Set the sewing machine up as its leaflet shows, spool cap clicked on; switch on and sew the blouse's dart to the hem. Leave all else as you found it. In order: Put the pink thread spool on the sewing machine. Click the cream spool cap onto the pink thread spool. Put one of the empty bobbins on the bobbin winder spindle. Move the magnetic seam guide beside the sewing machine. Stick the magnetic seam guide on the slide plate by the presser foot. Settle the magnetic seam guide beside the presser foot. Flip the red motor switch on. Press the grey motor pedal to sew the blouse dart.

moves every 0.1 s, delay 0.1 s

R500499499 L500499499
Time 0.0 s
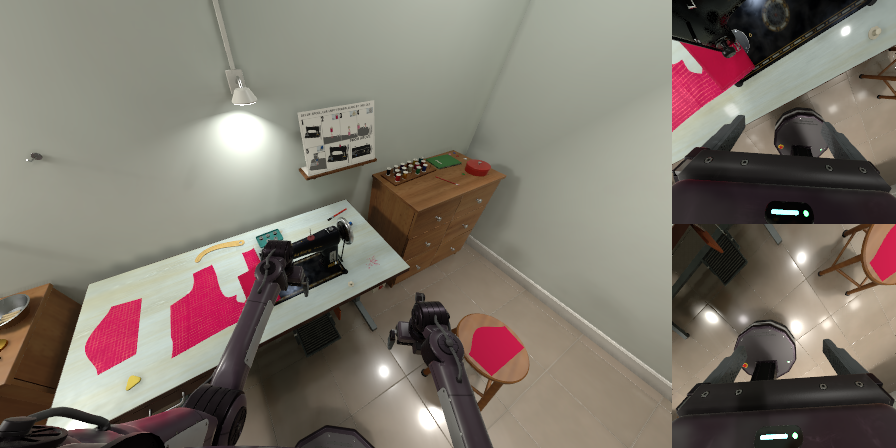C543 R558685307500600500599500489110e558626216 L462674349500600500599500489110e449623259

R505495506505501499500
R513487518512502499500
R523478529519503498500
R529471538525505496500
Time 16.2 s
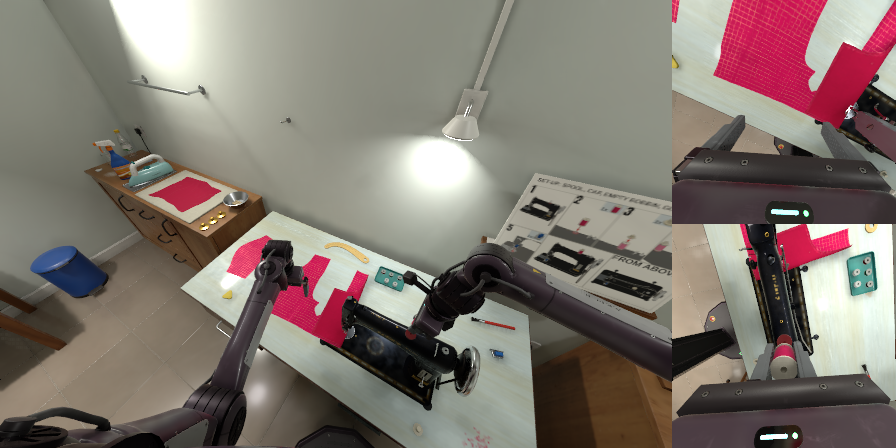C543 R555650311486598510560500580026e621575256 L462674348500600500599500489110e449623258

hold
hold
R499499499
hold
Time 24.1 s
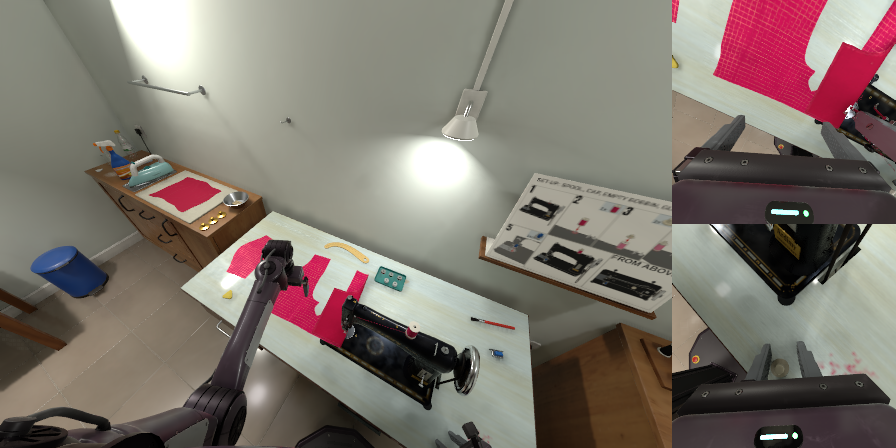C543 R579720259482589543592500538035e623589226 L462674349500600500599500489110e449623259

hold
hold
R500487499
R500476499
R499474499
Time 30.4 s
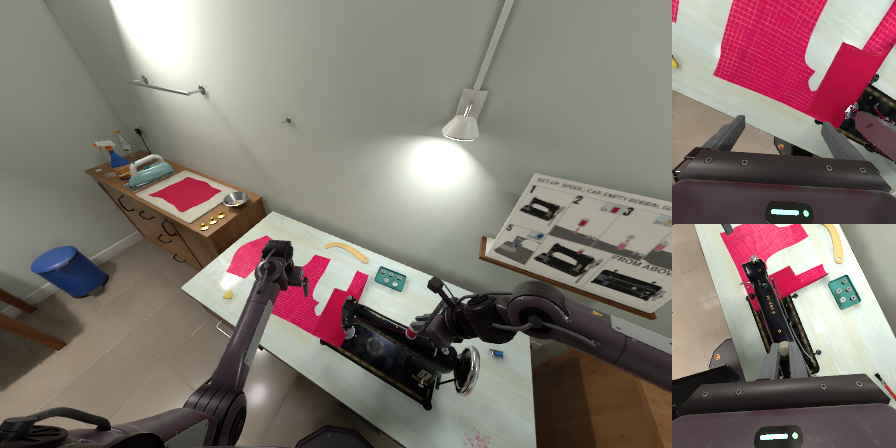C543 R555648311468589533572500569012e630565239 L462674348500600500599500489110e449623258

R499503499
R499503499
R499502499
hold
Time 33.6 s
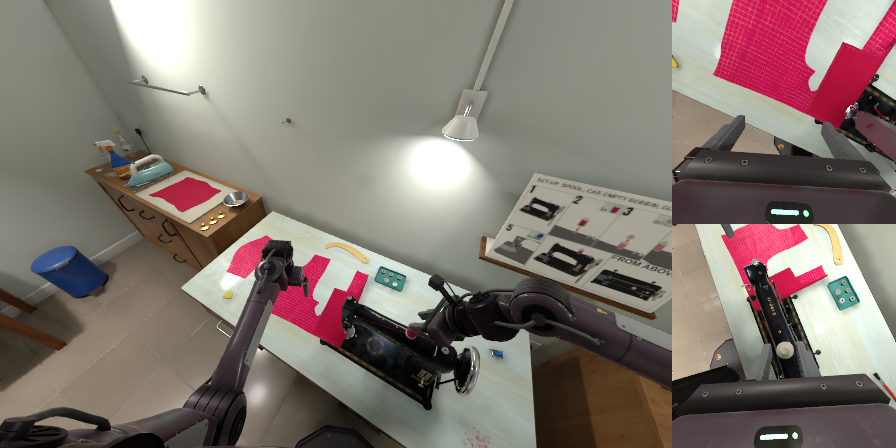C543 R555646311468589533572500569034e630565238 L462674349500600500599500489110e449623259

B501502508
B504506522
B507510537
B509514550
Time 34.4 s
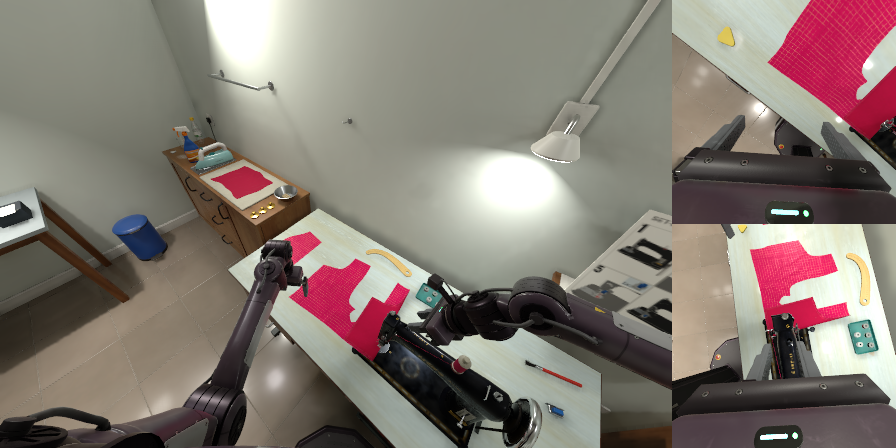C543 R555646311468589533572500569034e632565234 L462674348500600500599500489110e451623259

B511517564
B509515556
B507512545
B506508531
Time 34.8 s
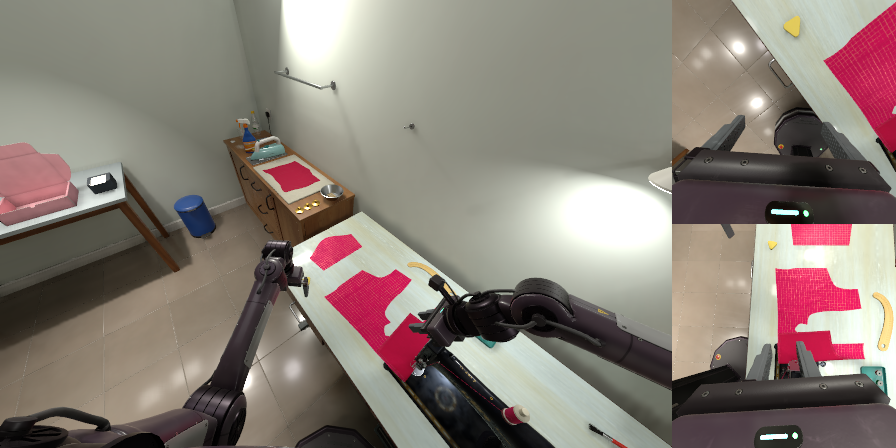C543 R555646310468589533572500569034e632565235 L462674348500600500599500489110e451623258

R501499498 B503504516
hold
hold
hold
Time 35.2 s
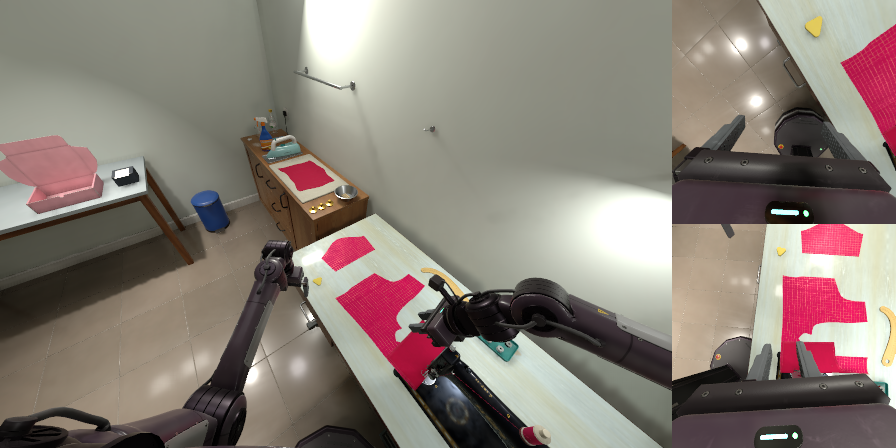C543 R555645310468589533572500569034e631565238 L462674348500600500599500489110e450623258

hold
hold
hold
hold
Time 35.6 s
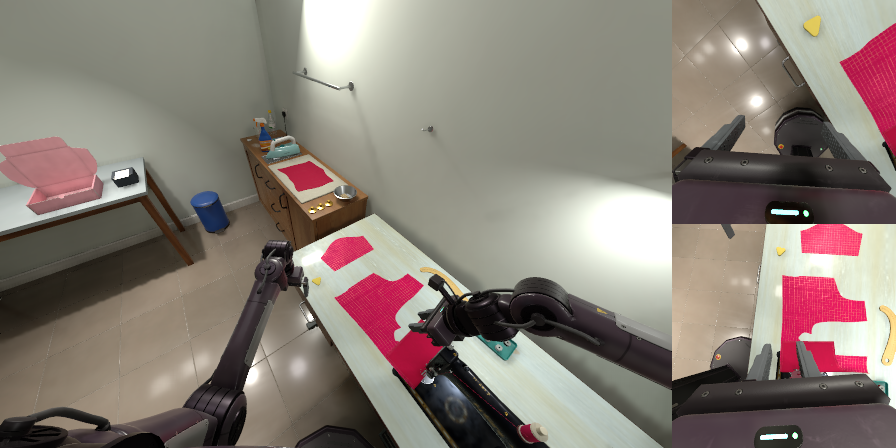C543 R555646311468589533572500569034e630565239 L462674349500600500599500489110e449623259

hold
hold
R502500499500501500492
R512506503500504500500
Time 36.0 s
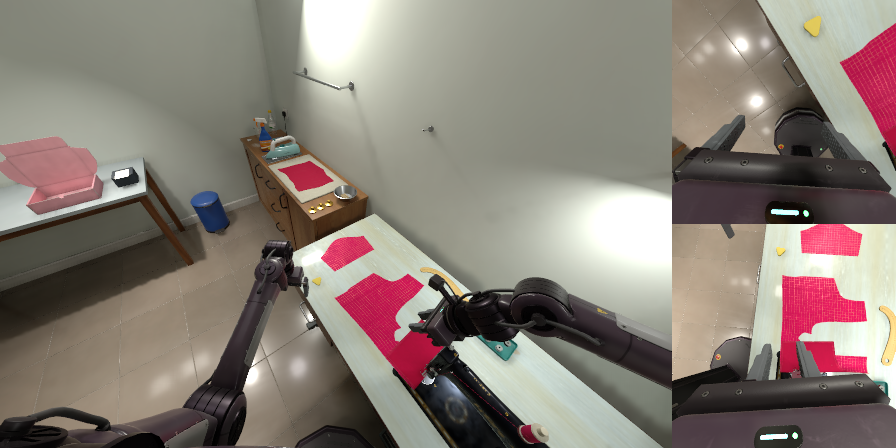C543 R555646311468589533572500569034e630565238 L462674349500600500599500489110e449623259

R525513507500508500500
R540521510499513499500
R550526512499517499500
R553528512500520500500
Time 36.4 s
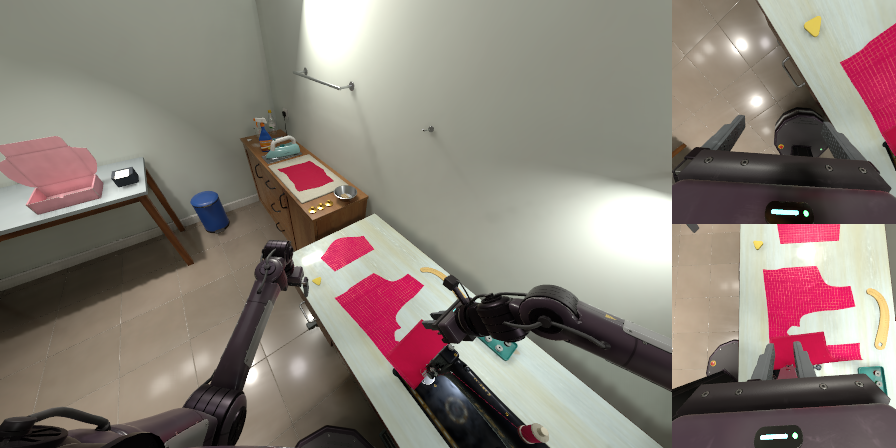C543 R569653315474589537582500557026e631564235 L462674349500600500599500489110e449623259

R554529511500521500500
R553530510499523499500
R553532510499526499500
R553533508499527499500
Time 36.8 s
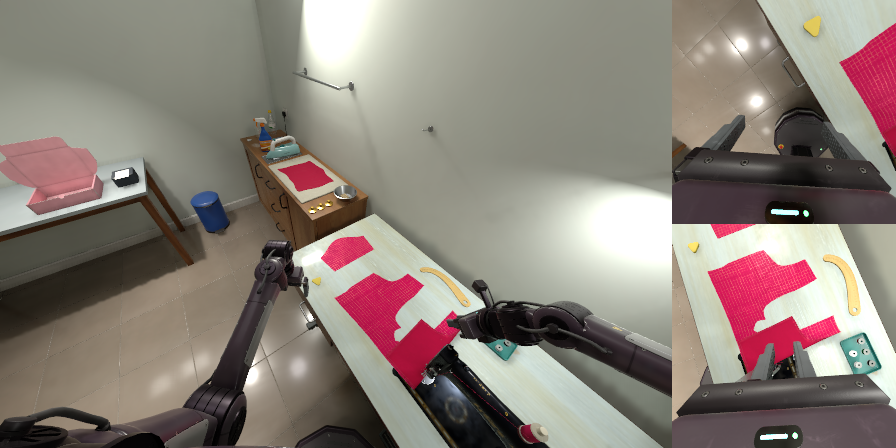C543 R596668321490590542598500521026e631566233 L462674349500600500599500489110e449623259

R553533505499527499500
R553533502500526500500e495513511
R552533499500526500500
R552533497499525500500
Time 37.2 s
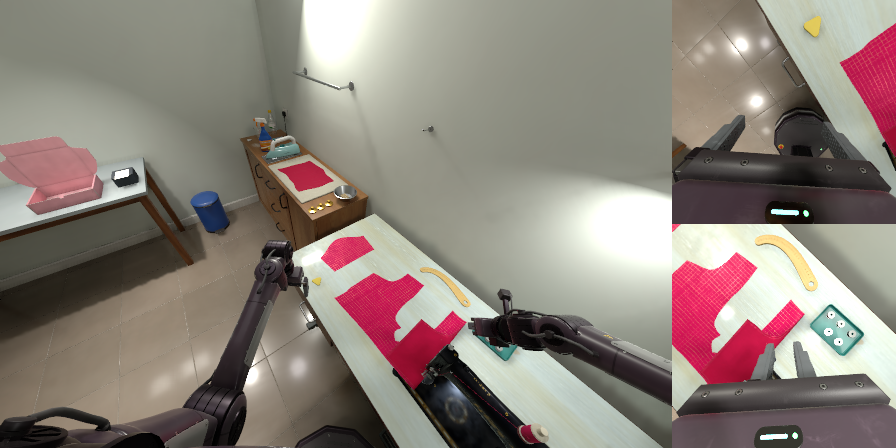C543 R617682322505591542599501486026e630570235 L462674349500600500599500489110e449623258

R551534494499524500500
R549534494499523500500
R545535493499521500500
R537532494499517500500
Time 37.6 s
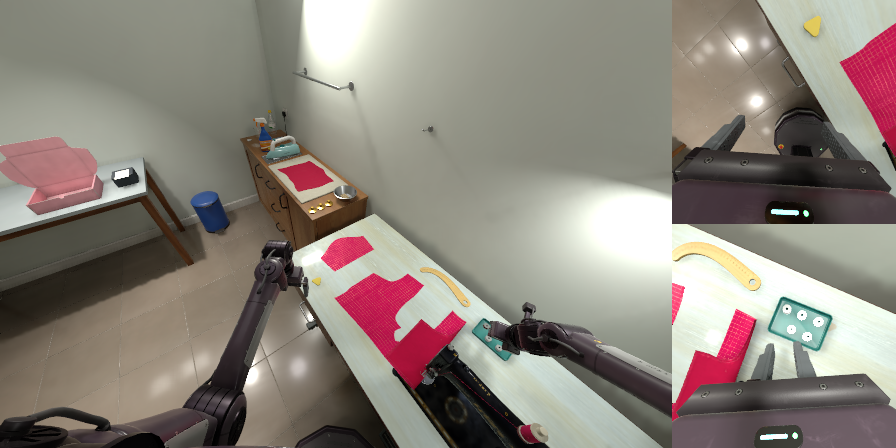C543 R640698320519591536588500452026e626579240 L462674348500600500599500489110e449623258

R527529495500513500500
R515522497500508499500
R506515497
R501506499500501500500
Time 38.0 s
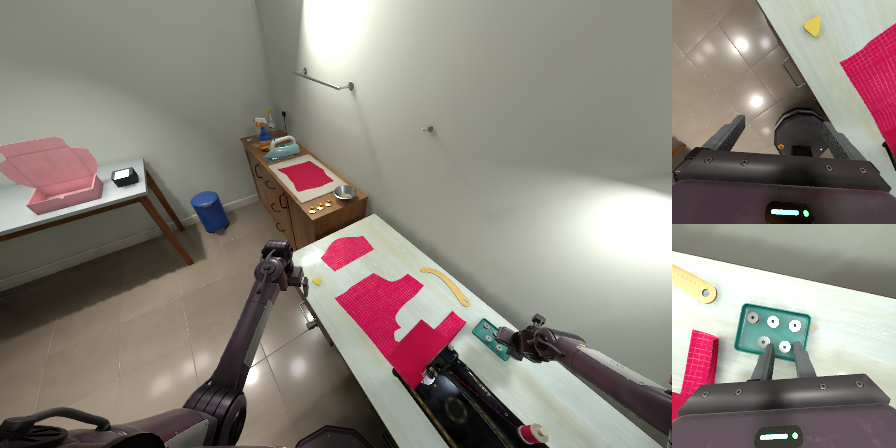C543 R651711318525592531578500438026e617591247 L462674348500600500599500489110e449623258

hold
hold
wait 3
R498498500
hold
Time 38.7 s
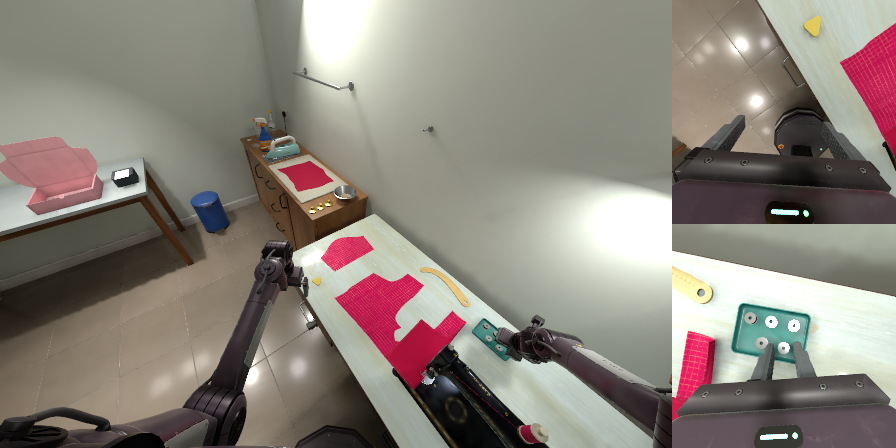C543 R651711319525592531578500438026e616591248 L462674348500600500599500489110e449623258

hold
hold
R498510500
R498521501
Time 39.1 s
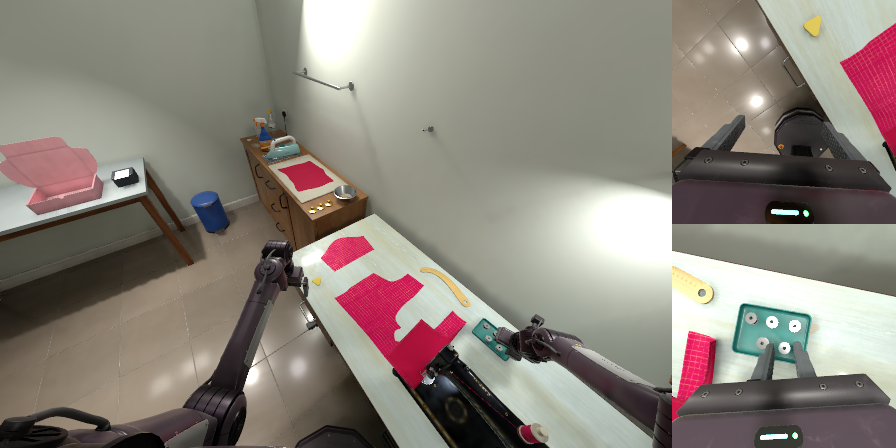C543 R651712319525592531578500438026e616591248 L462674348500600500599500489110e449623258

R498520500
R499512499
R499505498
hold
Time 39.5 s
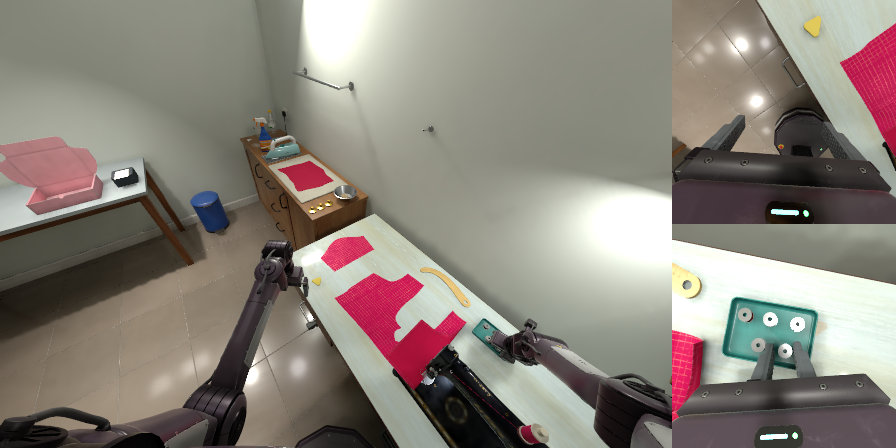C543 R651720319525592531578500438026e607599254 L462674348500600500599500489110e449623258

hold
hold
hold
hold
R498498499500500500474
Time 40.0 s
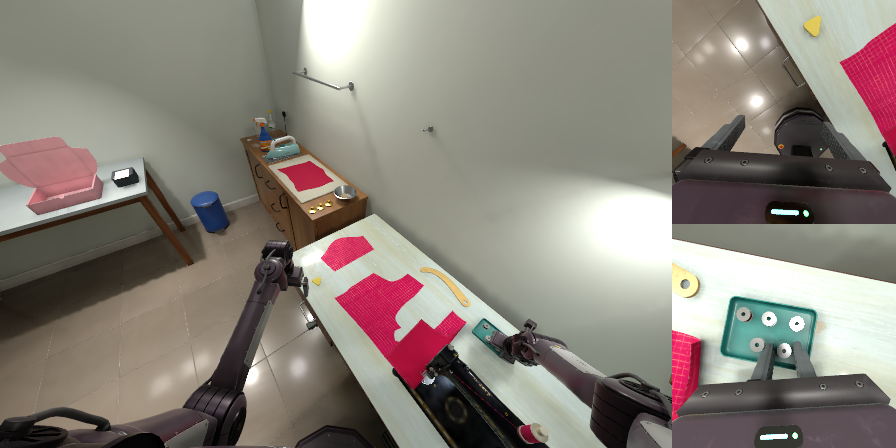C543 R651720319525592531578500438026e607599254 L462674348500600500599500489110e449623258

hold
hold
hold
hold
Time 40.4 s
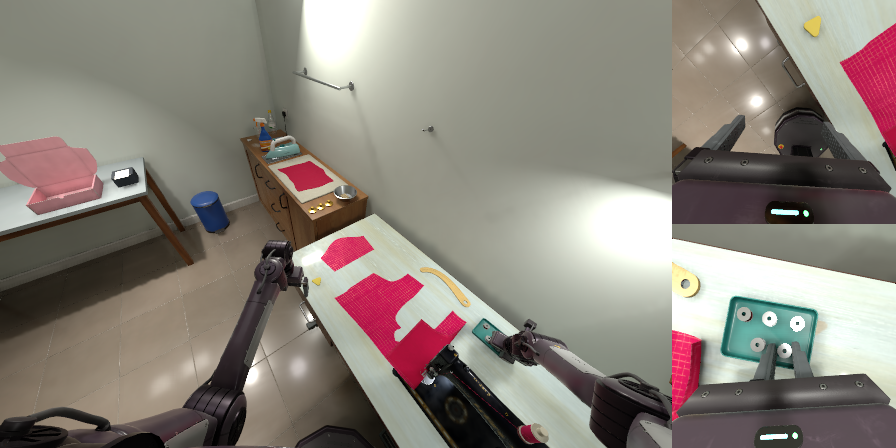C543 R651720319525592531578500438019e607599254 L462674348500600500599500489110e449623258

hold
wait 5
R498497498
hold
R499498498
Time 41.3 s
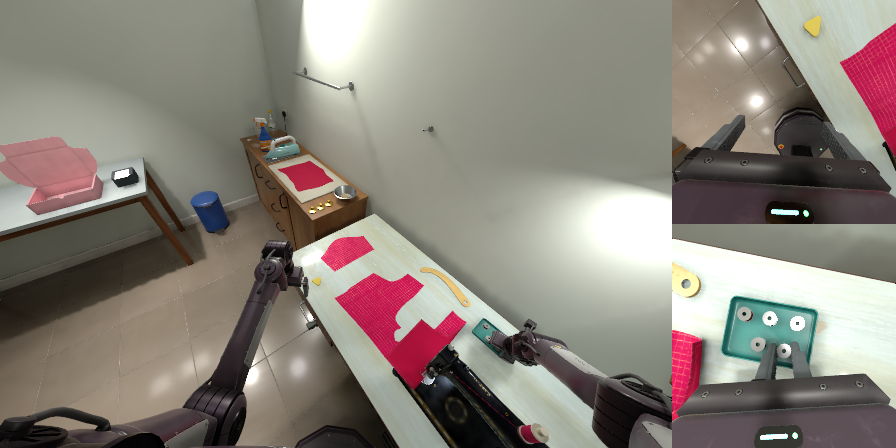C543 R651720319525592531578500438019e607599254 L462674348500600500599500489110e449623258

hold
R498496499
R499485499
R499473498e527477487
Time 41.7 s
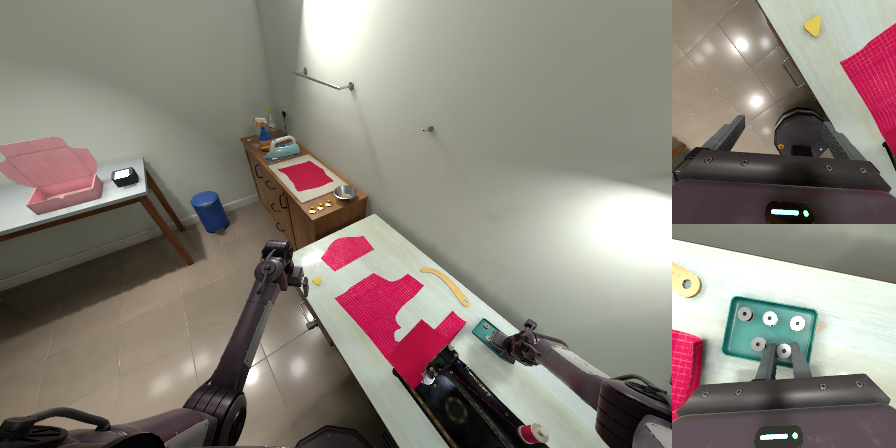C543 R651717319525592531578500438019e610597252 L462674348500600500599500489110e449623258

R499464498e529471485
R499462498e524473486
R499467499e517478489
R498475500
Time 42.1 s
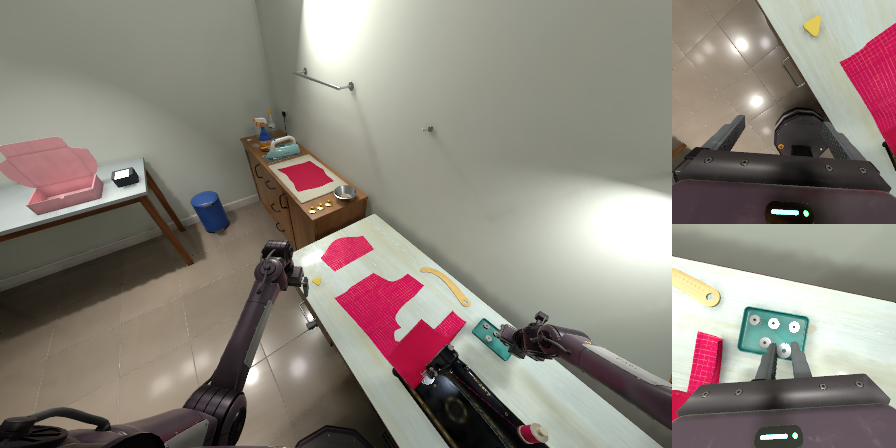C543 R651704319525592531578500437019e620587246 L462674348500600500599500489110e449623258

R498486500
hold
R499499499
hold
hold
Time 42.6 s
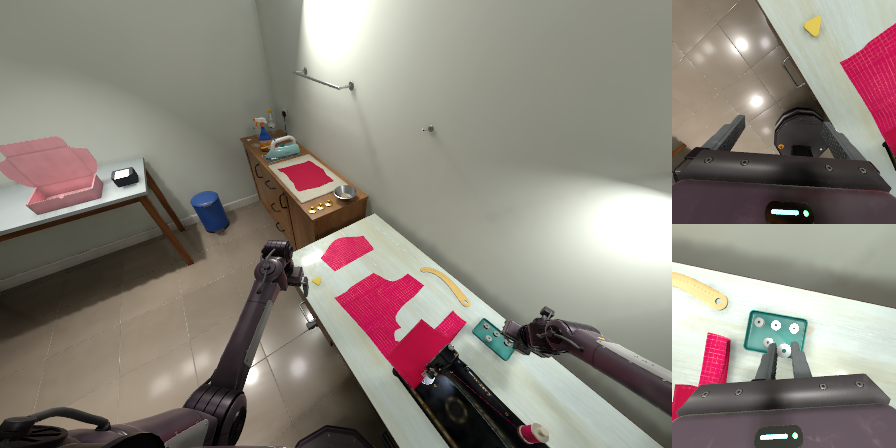C543 R651699319525592531578500438019e623582243 L462674348500600500599500489110e449623258

hold
R499499499
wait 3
B497497496
R499499499 B488489484
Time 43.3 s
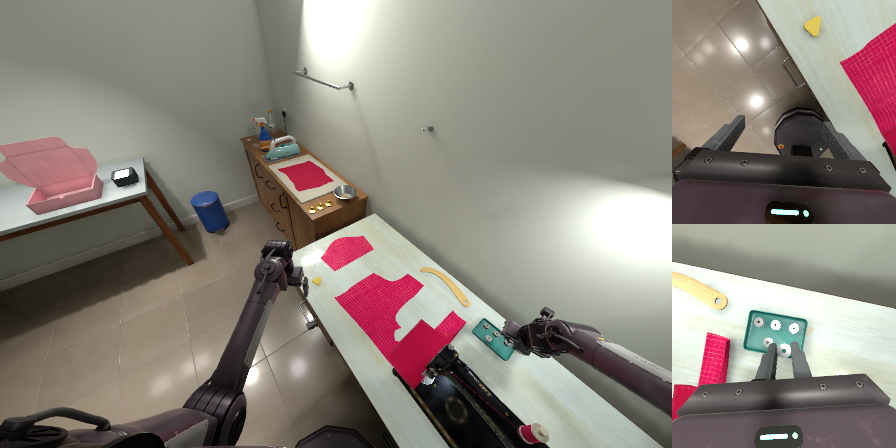C543 R651699319525592531578500438019e623582243 L462674348500600500599500489110e449623258

B477479467
R503499495501500500500 B467470454
B462466448
B463467450
